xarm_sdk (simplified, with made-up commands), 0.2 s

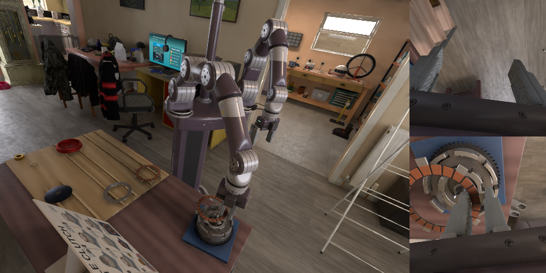R 541 -188 126, 0 -1 -100, 77 64 0, 21. L 333 109 238, 0 0 -100, 0 100 0, 94. Base. Camera 841 -518 665, -73 46 -51, 45 88 15
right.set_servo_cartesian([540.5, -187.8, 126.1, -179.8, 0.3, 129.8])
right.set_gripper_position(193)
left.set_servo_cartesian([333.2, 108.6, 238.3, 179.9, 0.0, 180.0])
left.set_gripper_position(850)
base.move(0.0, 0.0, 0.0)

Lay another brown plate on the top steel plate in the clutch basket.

right.set_servo_cartesian([560.1, -177.6, 107.2, -180.3, 0.5, 129.7])
right.set_gripper_position(3)
left.set_servo_cartesian([333.2, 108.5, 238.2, 179.9, -0.1, 180.0])
